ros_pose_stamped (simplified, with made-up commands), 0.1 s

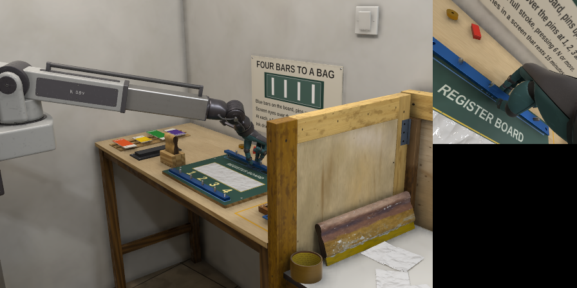R 782 -310 40, -6 1 -100, 100 2 -6, 17, tips 15 30 122, 23 62 123, 7 62 123, -8 28 64, -17 31 56. Base. Camera -300 -1673 645, 53 79 -29, 82 -57 -4
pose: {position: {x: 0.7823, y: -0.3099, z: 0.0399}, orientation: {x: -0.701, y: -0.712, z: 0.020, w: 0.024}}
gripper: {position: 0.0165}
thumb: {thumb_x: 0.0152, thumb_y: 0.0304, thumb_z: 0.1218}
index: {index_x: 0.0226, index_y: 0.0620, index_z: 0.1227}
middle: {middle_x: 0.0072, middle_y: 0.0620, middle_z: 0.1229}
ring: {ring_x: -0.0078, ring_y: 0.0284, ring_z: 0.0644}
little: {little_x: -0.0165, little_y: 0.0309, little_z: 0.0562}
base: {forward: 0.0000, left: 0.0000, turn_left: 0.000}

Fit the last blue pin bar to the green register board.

pose: {position: {x: 0.7821, y: -0.3099, z: 0.0374}, orientation: {x: -0.701, y: -0.712, z: 0.020, w: 0.024}}
gripper: {position: 0.0019}
thumb: {thumb_x: 0.0183, thumb_y: 0.0553, thumb_z: 0.1118}
index: {index_x: 0.0209, index_y: 0.0481, index_z: 0.1186}
middle: {middle_x: 0.0059, middle_y: 0.0505, middle_z: 0.1177}
ring: {ring_x: -0.0079, ring_y: 0.0286, ring_z: 0.0628}
little: {little_x: -0.0166, little_y: 0.0309, little_z: 0.0576}
base: {forward: 0.0000, left: 0.0001, turn_left: 0.000}
